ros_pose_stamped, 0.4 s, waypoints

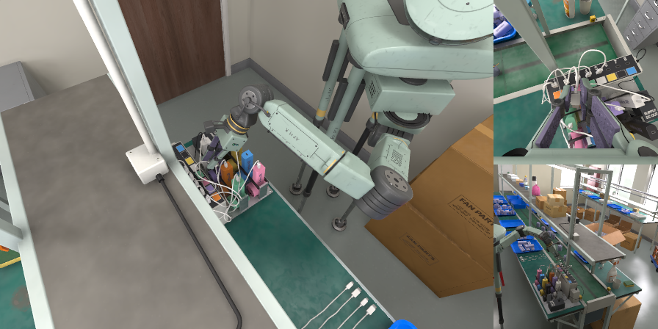R 387 -571 300, 21 -51 -83, -93 -38 0, 15. Base. Camera 831 -431 928, -57 -4 -82, -8 100 0
pose: {position: {x: 0.3869, y: -0.5713, z: 0.3001}, orientation: {x: 0.794, y: -0.534, z: 0.240, w: 0.161}}
gripper: {position: 0.0147}
base: {forward: 0.0000, left: 0.0000, turn_left: 0.000}

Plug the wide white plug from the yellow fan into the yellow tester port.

pose: {position: {x: 0.3478, y: -0.6988, z: 0.2615}, orientation: {x: 0.834, y: -0.409, z: 0.333, w: 0.163}}
gripper: {position: 0.0000}
base: {forward: 0.0000, left: -0.0001, turn_left: 0.000}
